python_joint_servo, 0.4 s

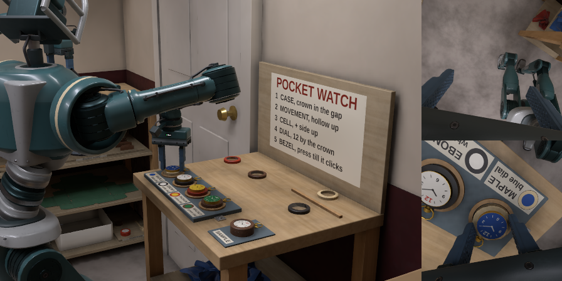R joints 103 28 -111 111 -85 72 50, 395 -79 38, 0 0 -100, -51 86 0, 50. L joints 13 116 23 125 -48 102 -138, 264 322 289, 0 0 -100, 0 -100 0, 110. Torso joints 367. Base. Camera -551 -1231 564, 67 69 -29, 72 -70 -1
right.servo_j([1.790, 0.487, -1.937, 1.940, -1.479, 1.262, 0.866])
right.gripper.move(0.050)
left.servo_j([0.220, 2.017, 0.397, 2.181, -0.838, 1.776, -2.411])
left.gripper.move(0.110)
torso.move(0.367)
base.move(0.000, 0.000, 0.000)

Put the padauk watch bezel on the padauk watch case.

right.servo_j([1.805, 0.492, -1.924, 1.943, -1.461, 1.277, 0.863])
right.gripper.move(0.058)
